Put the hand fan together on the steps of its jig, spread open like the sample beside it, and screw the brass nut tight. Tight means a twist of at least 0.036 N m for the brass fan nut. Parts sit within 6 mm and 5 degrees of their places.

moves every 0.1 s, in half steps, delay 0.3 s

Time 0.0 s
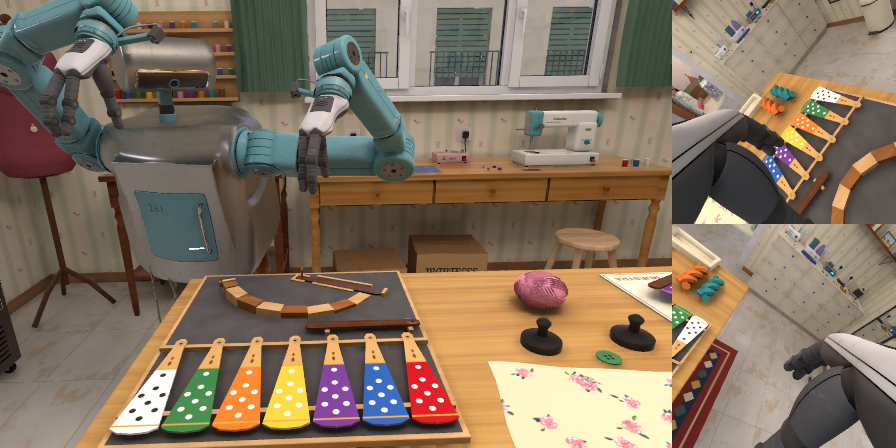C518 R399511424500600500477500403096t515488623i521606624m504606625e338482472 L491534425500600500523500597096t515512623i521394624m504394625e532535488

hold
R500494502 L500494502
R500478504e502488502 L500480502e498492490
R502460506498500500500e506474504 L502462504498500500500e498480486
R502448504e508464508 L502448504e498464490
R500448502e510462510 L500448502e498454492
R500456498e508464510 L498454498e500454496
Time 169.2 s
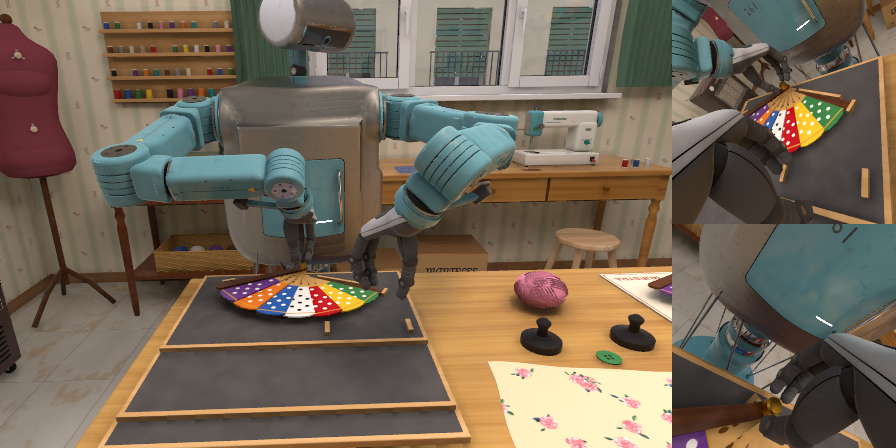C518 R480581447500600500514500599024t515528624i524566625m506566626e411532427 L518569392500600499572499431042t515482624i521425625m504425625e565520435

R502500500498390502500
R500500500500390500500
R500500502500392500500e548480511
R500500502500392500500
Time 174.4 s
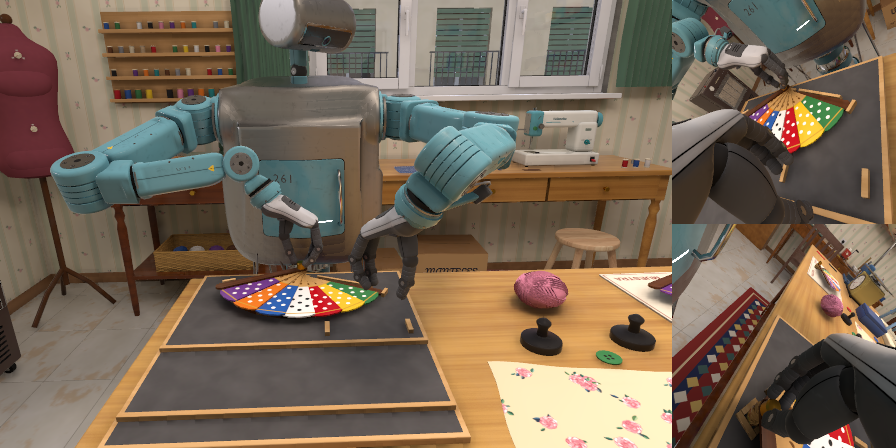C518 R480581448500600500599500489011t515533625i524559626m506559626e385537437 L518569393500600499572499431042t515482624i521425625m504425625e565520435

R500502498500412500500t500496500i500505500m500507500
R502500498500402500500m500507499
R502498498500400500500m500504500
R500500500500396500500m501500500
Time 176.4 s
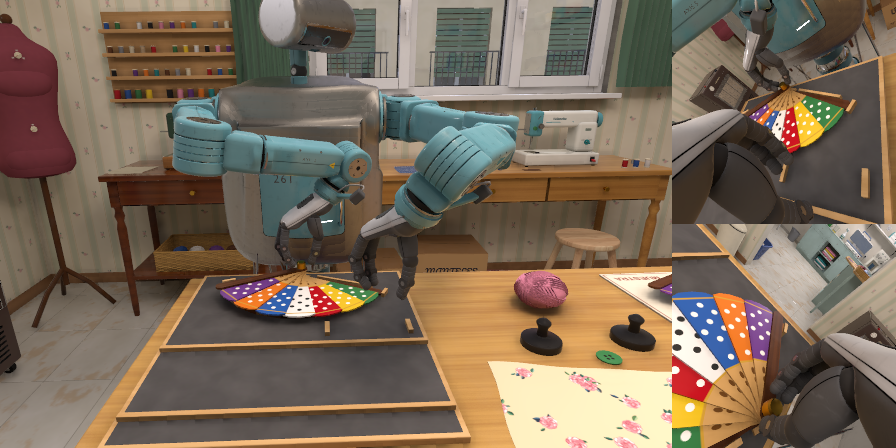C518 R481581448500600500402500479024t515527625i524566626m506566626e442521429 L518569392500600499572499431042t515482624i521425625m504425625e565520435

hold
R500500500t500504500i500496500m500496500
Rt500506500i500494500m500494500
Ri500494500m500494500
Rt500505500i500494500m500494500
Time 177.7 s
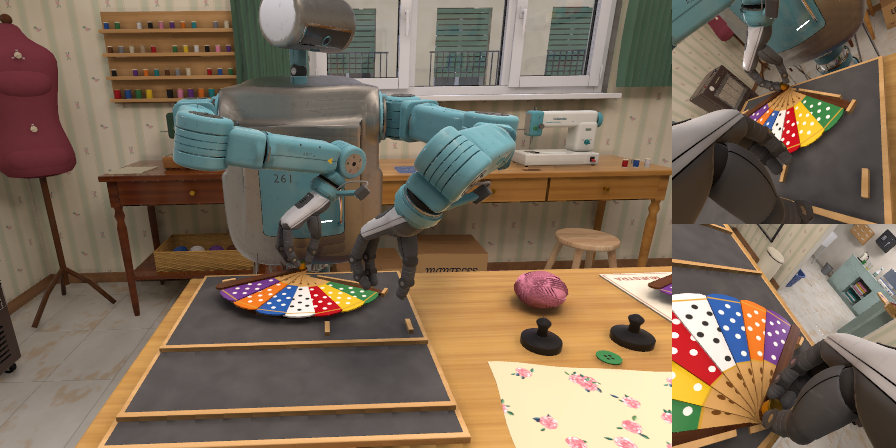C518 R480581448500600500407500463010t515534624i524559625m506560626e443519429 L518569393500600499572499431042t515482624i521425625m504425625e565520435

R500502500500588500500
R500502498500606500500e478524496
R500504498500610500500
R500502500500612500500
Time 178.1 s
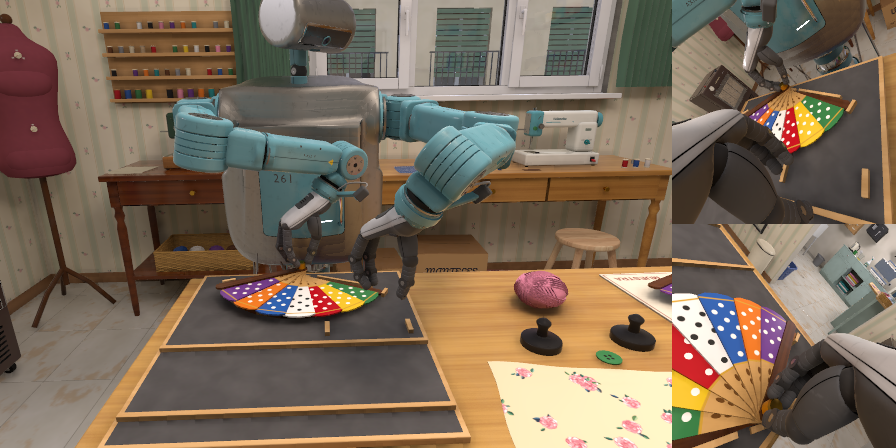C518 R480581448500600500401500486011t515534624i524559625m506560625e441522429 L518569393500600499572499431042t515482624i521425625m504425625e565520435

R500502500500612500500e444518489
R500504498500612500500i499496499
R500502498500612500500e420512493
R500502500500610500500t501507498i499495498m500495498
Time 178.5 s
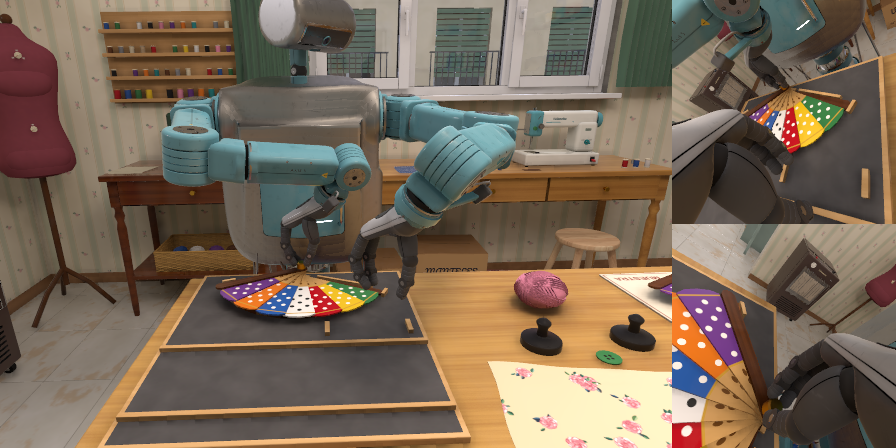C518 R480581448500600500421500561011t515534624i524559626m506560625e433526427 L517569393500600499572499431042t515482624i521425625m504425625e565520435

R500502500500610500500t501508498
R500502498500612498500e398508508
R500502498500612498500
R500502500502612498500e402494520
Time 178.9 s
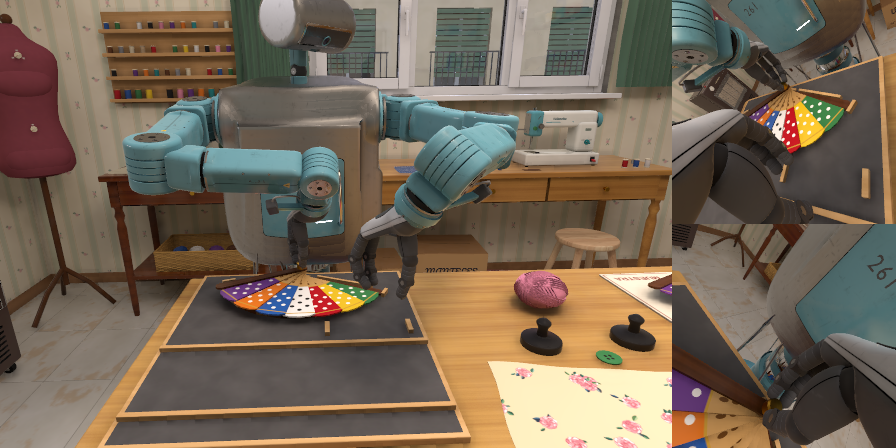C518 R480581448499600499489501599010t515534624i524559625m507560625e415529426 L517569393500600499572499431042t515482624i521425625m504425625e565520435

R500502500502610498500
R498502500500604498500
R500502500500598498500e440496523
R500502502502596498500e455540529
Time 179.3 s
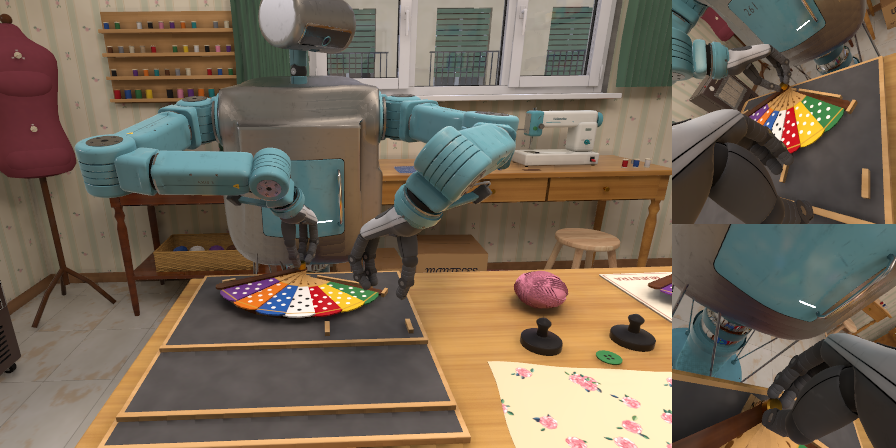C518 R480581448499600499565501576010t516534624i524559625m507560625e395527430 L517569393500600499572499431042t515482624i521425625m504425625e565520435

R500502502502596500500e471582533
R500502498500576498500
R500500498500540498500
Rt500506498i500498499m499497499
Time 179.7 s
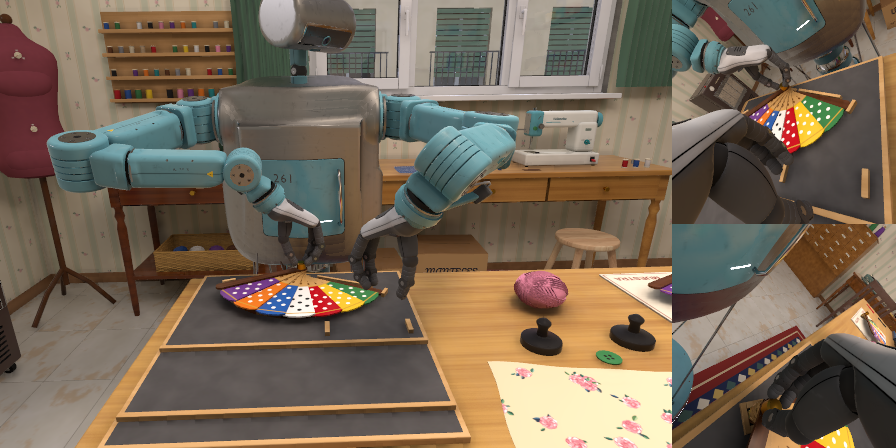C518 R480581448499600500597501524010t515534624i524559625m507560625e386529434 L518569393500600499572499431042t515482624i521425625m504425625e565520435

hold
hold
Rt500503500i499499500m500499500
Rt500500501i499500500m501500500
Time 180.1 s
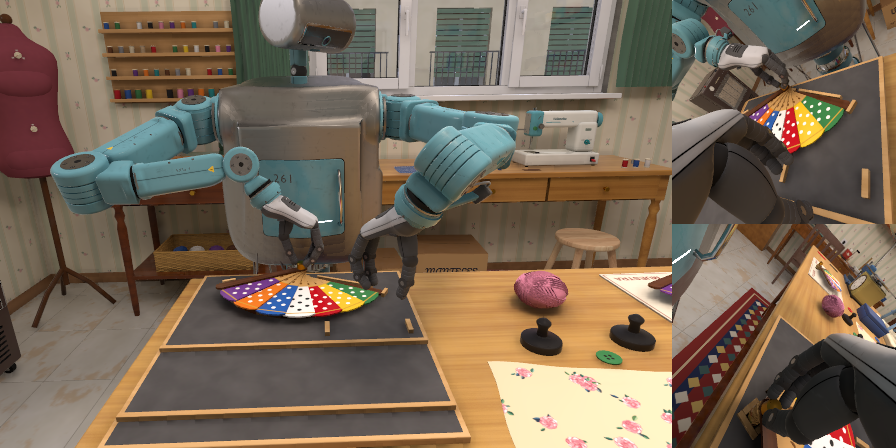C518 R480581448500600500599500489010t515534624i524559625m506560625e385538437 L518569393500600499572499431042t515482624i521425625m504425625e565520435

R500500498t500499500i500501500m501501500
R500502498500494500500t500499500i500502500m500502500
R500502500500460500500t500498499i500502500m500502500
R500502500500422500500t500497500i500503500m500503500
R500500498500404500500t500496500i500504500m500504500
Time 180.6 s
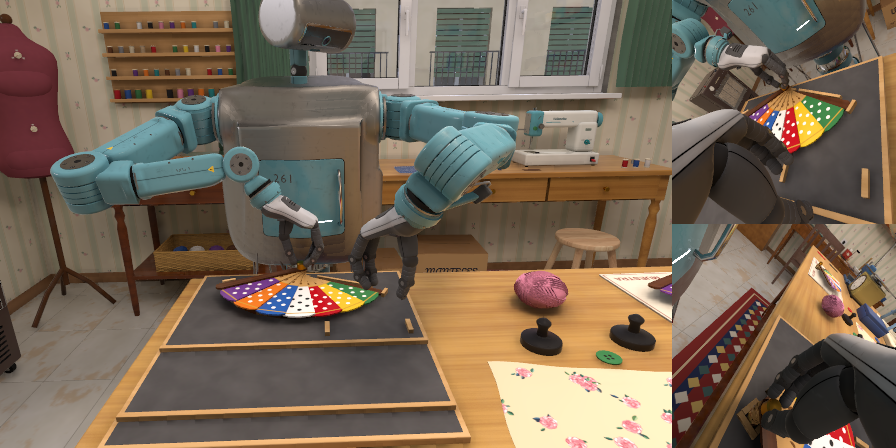C518 R480581448500600500600500491013t515532625i524560625m507561625e385538437 L518569393500600499572499431042t515482624i521425625m504425625e565520435

R500500496500402500500t500498500i500503500m500503500
R502500498500398500500
R502500500500394500500
R502500502500390500500t500499500
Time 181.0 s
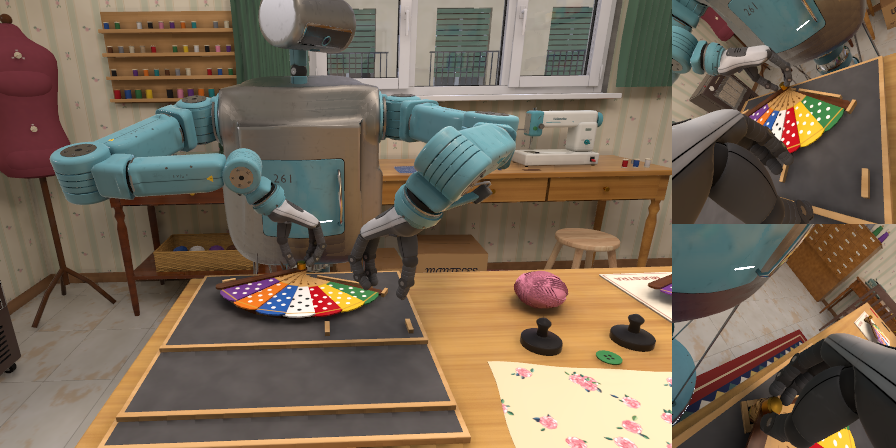C518 R480582447499600500590501543020t515529624i524564625m507564625e387533434 L518569392500600499572499431042t515482624i521425625m504425625e565520435

R502500502500390500500
R502498500500390500500i500501500e600480482
R500500500500390500500e598470488
R500500500498390500500
